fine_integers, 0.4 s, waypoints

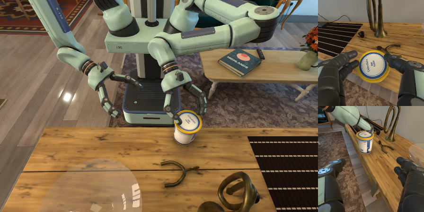R 573 -78 159, 41 78 -47, 88 -47 0, 140, tips 0 -82 177, 15 81 178, -15 80 178. L 652 167 165, 71 40 -58, 42 -90 -11, 70, tips 0 47 176, 15 -46 177, -15 -45 177. Camera 994 43 653, -62 1 -79, -1 100 2
57264,-7789,15937,-19839,-11962,-11893,14034,0,-8219,17693,1517,8087,17826,-1517,8044,17816,65217,16680,16518,-25097,-4788,-12545,7030,0,4725,17581,1517,-4597,17665,-1517,-4512,17702

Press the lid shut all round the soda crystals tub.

57291,-7789,15889,-19844,-11961,-11897,14032,0,-8209,17699,1517,8088,17831,-1517,8058,17815,63360,15728,20285,-25103,-4785,-12540,9683,0,6167,17664,1517,-6027,17800,-1517,-6011,17794
